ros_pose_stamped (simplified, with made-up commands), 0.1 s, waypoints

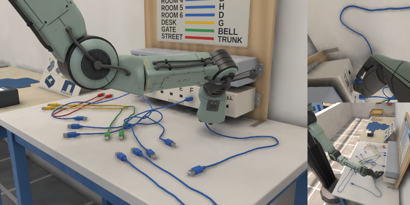R 765 118 71, 61 78 -16, -16 -7 -98, 5, tips 19 39 148, 21 74 150, 8 52 86, -14 49 75. Base. Camera 49 -609 366, 53 80 -27, 83 -56 -2
pose: {position: {x: 0.7647, y: 0.1183, z: 0.0705}, orientation: {x: -0.708, y: 0.276, z: -0.186, w: 0.622}}
gripper: {position: 0.0045}
thumb: {thumb_x: 0.0189, thumb_y: 0.0395, thumb_z: 0.1478}
index: {index_x: 0.0211, index_y: 0.0740, index_z: 0.1497}
middle: {middle_x: 0.0078, middle_y: 0.0522, middle_z: 0.0864}
ring: {ring_x: -0.0136, ring_y: 0.0494, ring_z: 0.0754}
base: {forward: 0.0000, left: 0.0000, turn_left: 0.000}

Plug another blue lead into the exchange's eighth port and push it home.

pose: {position: {x: 0.7619, y: 0.1178, z: 0.0705}, orientation: {x: -0.709, y: 0.267, z: -0.185, w: 0.626}}
gripper: {position: 0.0141}
thumb: {thumb_x: 0.0197, thumb_y: 0.0327, thumb_z: 0.1484}
index: {index_x: 0.0207, index_y: 0.0794, index_z: 0.1497}
middle: {middle_x: 0.0076, middle_y: 0.0525, middle_z: 0.0902}
ring: {ring_x: -0.0135, ring_y: 0.0482, ring_z: 0.0794}
base: {forward: -0.0001, left: 0.0000, turn_left: 0.000}
